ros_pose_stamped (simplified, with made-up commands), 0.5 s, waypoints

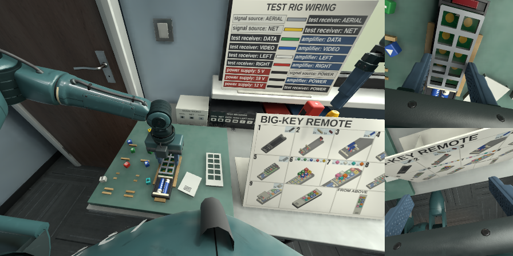R 379 -307 346, 1 1 -100, 0 -100 -1, 110. L 388 129 64, 0 1 -100, -1 -100 -1, 50. Base. Camera 111 10 496, 72 9 -68, 12 -99 0
right_pose: {position: {x: 0.3787, y: -0.3071, z: 0.3462}, orientation: {x: -1.000, y: 0.000, z: -0.003, w: 0.004}}
right_gripper: {position: 0.1100}
left_pose: {position: {x: 0.3876, y: 0.1294, z: 0.0638}, orientation: {x: -1.000, y: 0.003, z: 0.002, w: 0.004}}
left_gripper: {position: 0.0501}
base: {forward: 0.0000, left: 0.0000, turn_left: 0.000}

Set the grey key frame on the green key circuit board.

right_pose: {position: {x: 0.3785, y: -0.3078, z: 0.3455}, orientation: {x: -1.000, y: 0.000, z: 0.000, w: 0.000}}
left_pose: {position: {x: 0.3876, y: 0.1294, z: 0.0538}, orientation: {x: -1.000, y: 0.003, z: 0.002, w: 0.004}}
left_gripper: {position: 0.0432}
base: {forward: 0.0003, left: -0.0003, turn_left: 0.001}
